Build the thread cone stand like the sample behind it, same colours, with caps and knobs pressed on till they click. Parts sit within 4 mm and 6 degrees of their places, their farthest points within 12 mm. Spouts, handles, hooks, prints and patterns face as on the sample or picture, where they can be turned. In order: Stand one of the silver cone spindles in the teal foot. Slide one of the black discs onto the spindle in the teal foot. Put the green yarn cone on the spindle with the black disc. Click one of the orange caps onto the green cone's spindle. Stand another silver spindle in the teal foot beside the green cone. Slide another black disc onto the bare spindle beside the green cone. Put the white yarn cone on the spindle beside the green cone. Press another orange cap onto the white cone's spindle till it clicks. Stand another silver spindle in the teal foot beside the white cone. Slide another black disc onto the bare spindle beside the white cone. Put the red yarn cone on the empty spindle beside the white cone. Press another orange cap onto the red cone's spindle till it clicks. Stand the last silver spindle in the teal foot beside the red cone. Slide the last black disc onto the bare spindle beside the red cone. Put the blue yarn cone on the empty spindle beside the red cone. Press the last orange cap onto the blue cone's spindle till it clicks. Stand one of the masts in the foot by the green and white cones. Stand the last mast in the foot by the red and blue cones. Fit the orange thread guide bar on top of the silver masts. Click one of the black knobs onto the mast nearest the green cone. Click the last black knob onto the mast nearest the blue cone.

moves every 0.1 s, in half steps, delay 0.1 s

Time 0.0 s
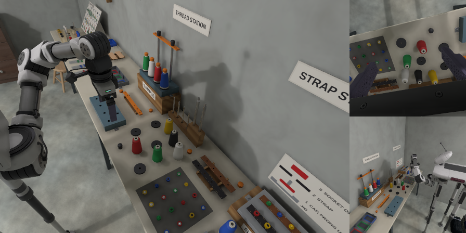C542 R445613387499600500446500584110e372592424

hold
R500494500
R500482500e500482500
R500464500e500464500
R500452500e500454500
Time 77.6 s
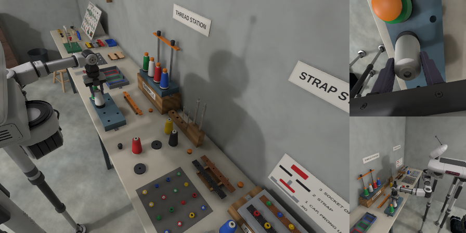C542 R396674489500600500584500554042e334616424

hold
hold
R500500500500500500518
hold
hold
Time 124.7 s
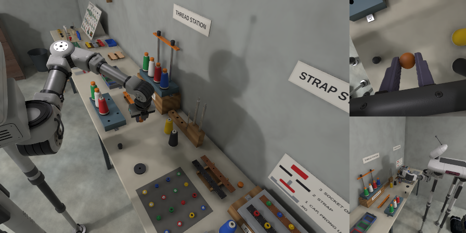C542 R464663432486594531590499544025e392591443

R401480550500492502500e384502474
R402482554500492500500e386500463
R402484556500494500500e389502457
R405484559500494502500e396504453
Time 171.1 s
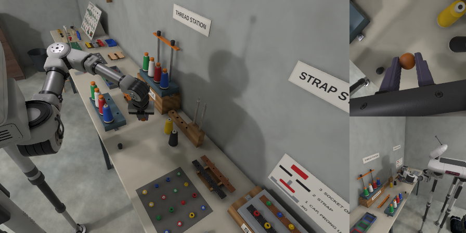C542 R465659432497594534599499511025e380592442

R397488549500466500500
R397488551500468500500e394504464
R397490551500470500500e401508459
R399492548500470502500e407508456
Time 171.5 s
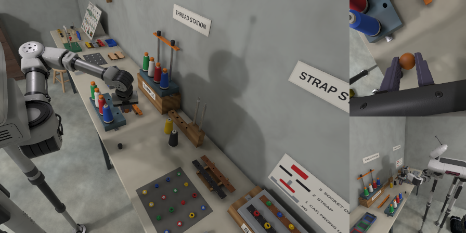C542 R445657441490594532595499532025e363592437

R404494543500474502500
R414498540500478502500
R433502532500482500500
R453506523500488500500
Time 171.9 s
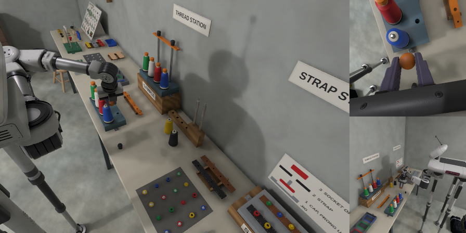C542 R425656450483594530587500549025e345594427

R478506512
hold
R500500500
R500500500500498500500
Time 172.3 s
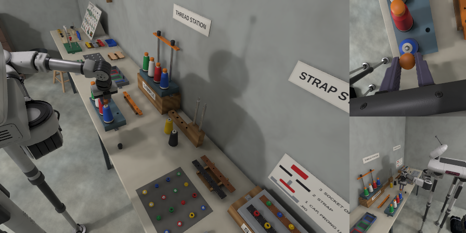C542 R419657453482594529584500554025e341595424

hold
hold
R490508514
R482516526
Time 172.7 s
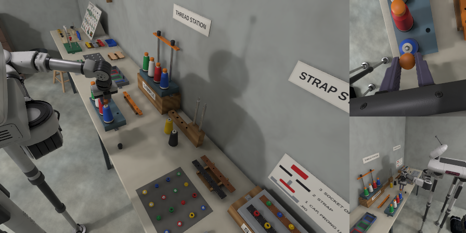C542 R419657453481594529584500555025e340595423

R486524523
R496526511
R500528502
R500526500
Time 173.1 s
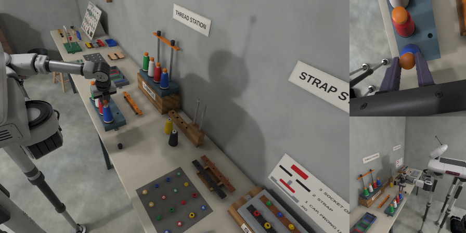C542 R416661457481594528584500555025e339598423

R498530502
R498532502
R500526500
R500524500
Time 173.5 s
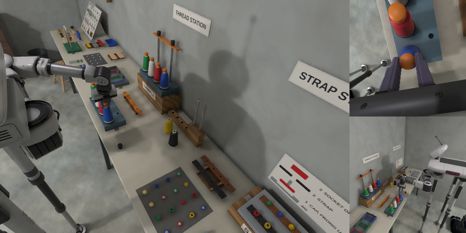C542 R416666457481594530584499555025e339600424

hold
hold
R500506500
R502494498
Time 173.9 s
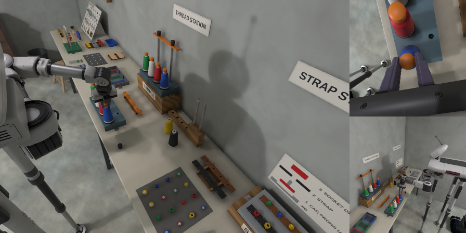C542 R416666458481594530584499555025e339600424

R502492498
hold
hold
hold
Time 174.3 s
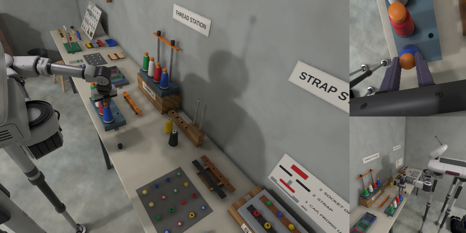C542 R416665457481594529584500555025e339599424

R500502500
R500506500500500500515
hold
hold
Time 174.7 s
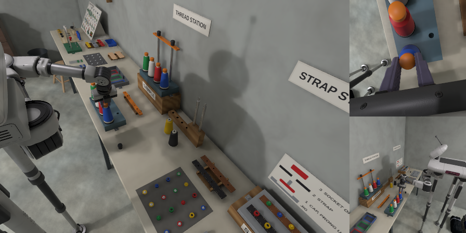C542 R416666457481594529584500555025e339599424

hold
R500502500
hold
hold
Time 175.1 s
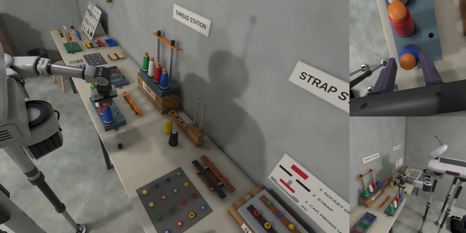C542 R416666457481594529584500555040e339600424

hold
R500472500
R502446500
R514432498498500498500
R534434496496500499500
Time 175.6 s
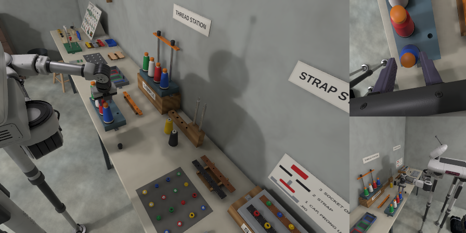C542 R416660457481594529584500555040e339597423

R562436493495500497500
R583440489493500497500
R597446487493500497500
R603454486493500495494
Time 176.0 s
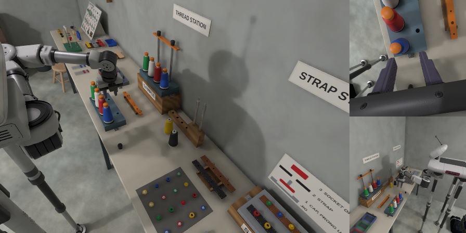C542 R428647456483595526584500555040e349590428

R607460485491500495500
R607462487491500495500
R609466487493500495500
R609470485493500493500e598496525
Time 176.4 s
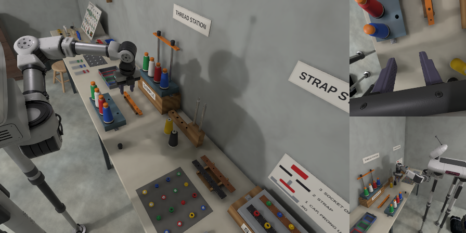C542 R451637453486597520584501555039e369585436

R609472485491500494500
R609476485491500494500
R611478486493500495500
R613480484493500495500
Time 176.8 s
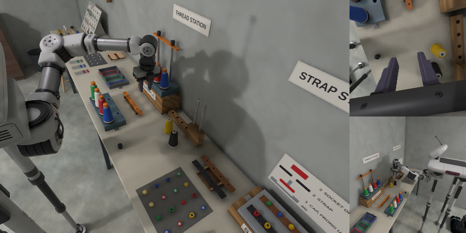C542 R477630450491599513584500555034e396584440

R613482484493500493500
R611484486493500493500
R611486486493500495500
R613490486493500495500
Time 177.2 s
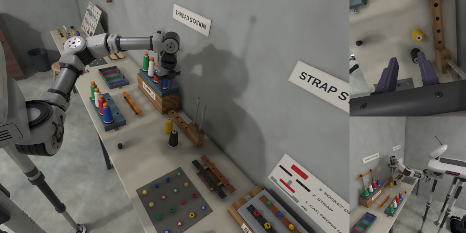C542 R498626447494600508584500555034e412584439

R615496486493502495500
R613500486493500495500
R605508487495500495500
R591520488497500496500
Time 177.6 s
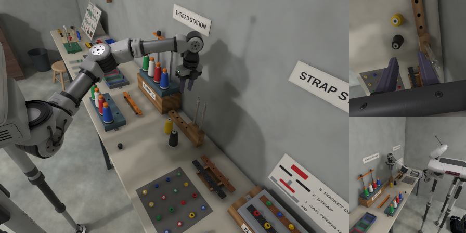C542 R524624443498600502584501555034e442589430

R562538493497500496500
R534554498
R513572502
R502582502
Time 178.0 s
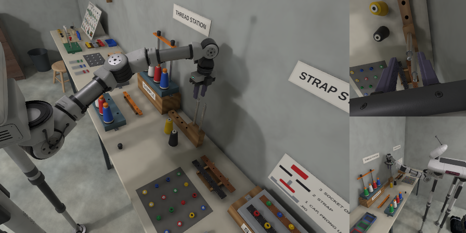C542 R536631442499600500584501555034e450593426

R498572502
R500552500
R500526498
hold
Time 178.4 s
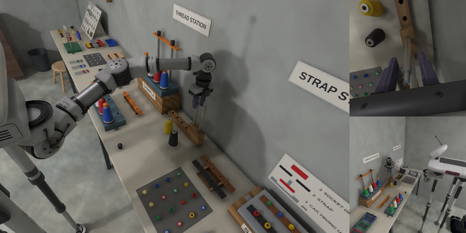C542 R536646442500600500584500555034e448600430

hold
R500500502
R500500502500500500466
R500500500
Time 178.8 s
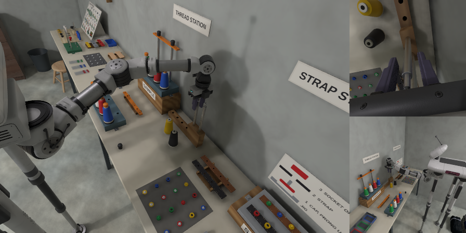C542 R536647442500600500584500555034e448600430

hold
hold
hold
hold
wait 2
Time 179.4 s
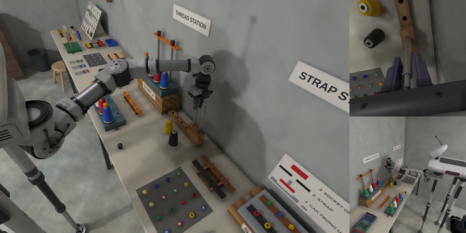C542 R536647442500600500584500555015e448600430

hold
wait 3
R500472500
R500442500
R500412500
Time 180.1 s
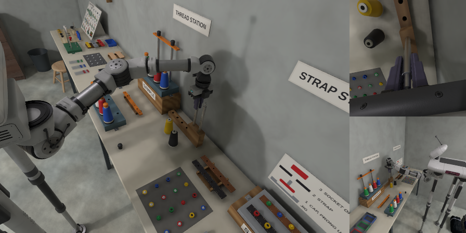C542 R536643442500600500584500555013e449598429

R500402500
R500410502
R496426503
R478446512
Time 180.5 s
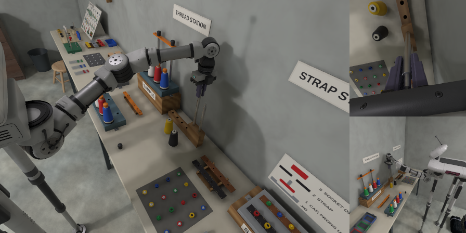C542 R536625442500600500584500555013e452590423

R455460522
R429474537
R411484546
R401492550e402494554
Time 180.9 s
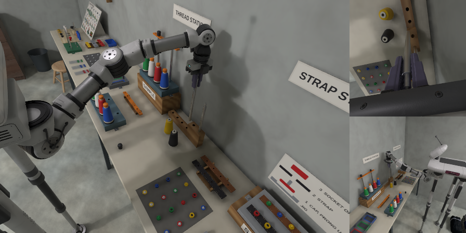C542 R528617446500600500584500555013e444587427

R401496550
R401500550
R401502550
R401504548
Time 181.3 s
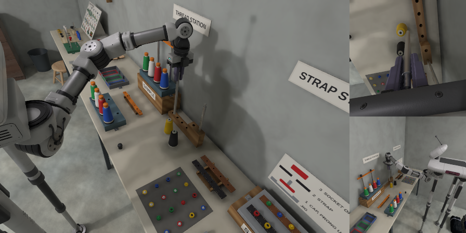C542 R507617457500600500584500555013e423585437

R401506548
R401506550
R401508550
R401508550500500498500
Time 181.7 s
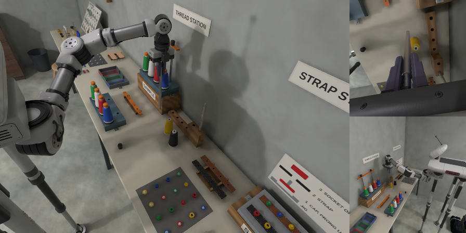C542 R483618468500600500584500555013e399586441

R403510548
R401510548
R403512550
R403512550
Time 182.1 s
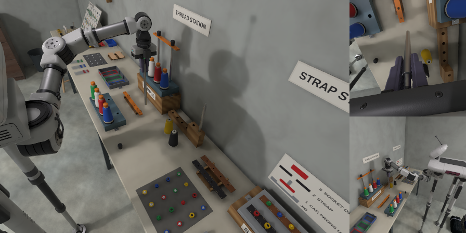C542 R465621477501600500584499554013e386587441

R403514548
R401516548e442522494
R403516550
R403518548
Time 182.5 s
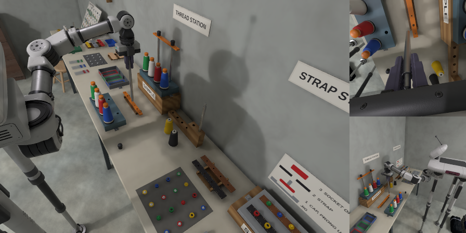C542 R442624488501600500584499554013e369592439

R403520548
R403522548
R405524547
R410526544
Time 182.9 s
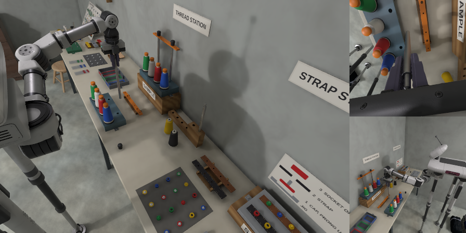C542 R424628497501600500584499555013e361595437

R420526541
R439526531
R459524519498500502500
R481514509
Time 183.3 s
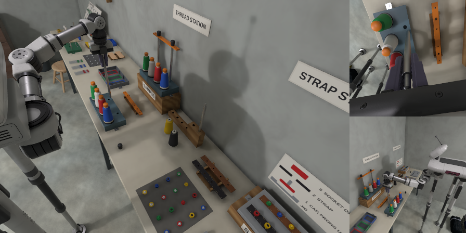C542 R407633505501600500584499554013e355598435

R496504503
hold
hold
R503506504
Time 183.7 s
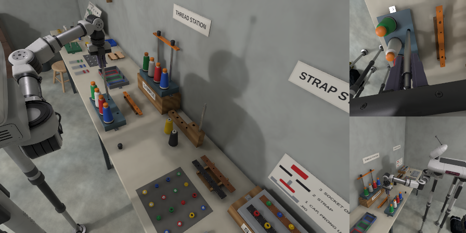C542 R404635507500600500584501554013e355599435

R505512507
R505514505
R500514502
R498514498
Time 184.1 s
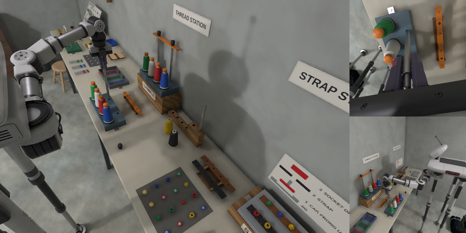C542 R405638508500600500584501554013e355601436

R500512498
R500506500
hold
hold
R500518500
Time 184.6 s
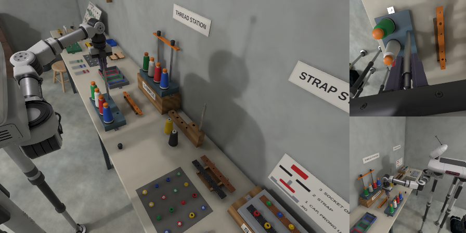C542 R405639507500600500584501555013e355601436

R500532498502500498500
R500540498
R500542500
R502532500
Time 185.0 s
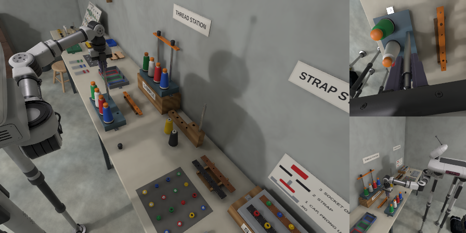C542 R405644507500600501584500555013e353604435

hold
hold
hold
R500504502
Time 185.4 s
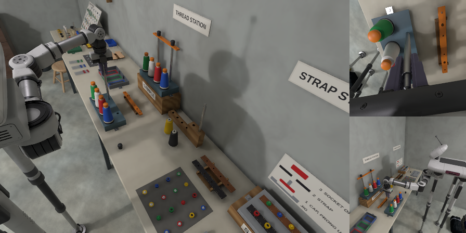C542 R405646507500600501584500555013e352605435

R500500502500500498519
R500498500
hold
hold
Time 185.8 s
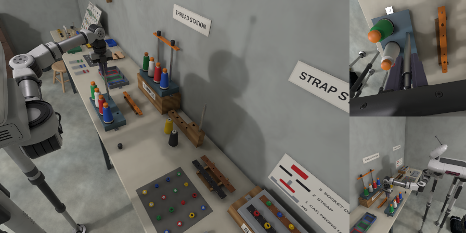C542 R405646507500600500584500555013e352605435

hold
R500500500500500500500
hold
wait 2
R500470500
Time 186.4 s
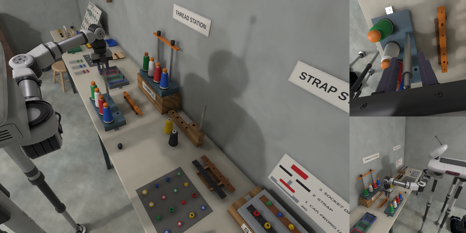C542 R405646507500600501584499554032e352604435

R500440502
R500418502
R500416500
R509428494
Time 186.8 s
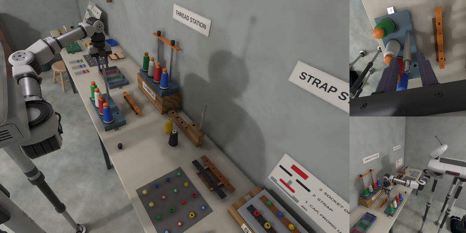C542 R405633507500600501584499554032e356597435

R522446488
R550464473
R578474458
R594480447
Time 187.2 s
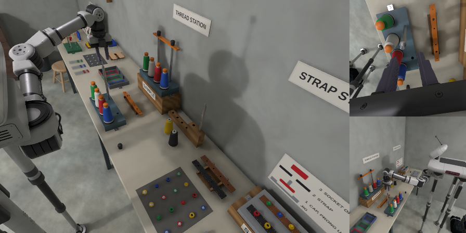C542 R410623504501600501584499554032e359593435

R598486444
R600492444
R600494446500500500503e543496515
R600496446
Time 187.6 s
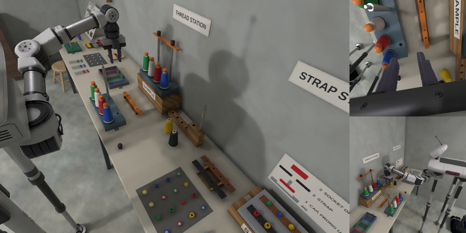C542 R430620493500600501584500554032e365590437

R600498444
R598496444
R598498444
R600500446
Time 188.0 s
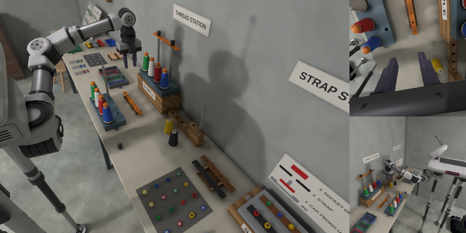C542 R454619480500600501584500554035e379587440

R600500446
R600500446
R600502444
R600502444
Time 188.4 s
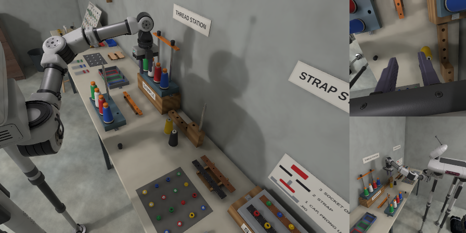C542 R472619470500600501584500554035e391586441

R600502444
R600504444
R600506444
R598506444
